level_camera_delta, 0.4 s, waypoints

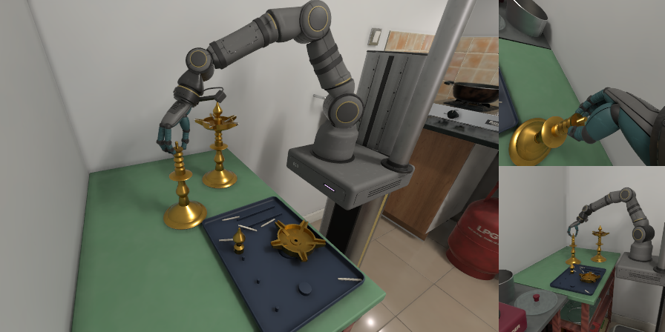R -175 243 532, 1 100 1, -62 1 -79, 22, tips 13 22 105, 18 57 105, 4 58 105. Base. Camera 467, 2 48 88, 100 -4 0

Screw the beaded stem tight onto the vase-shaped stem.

R498498499500598500485t502512497i499492498m500495499 B500500500
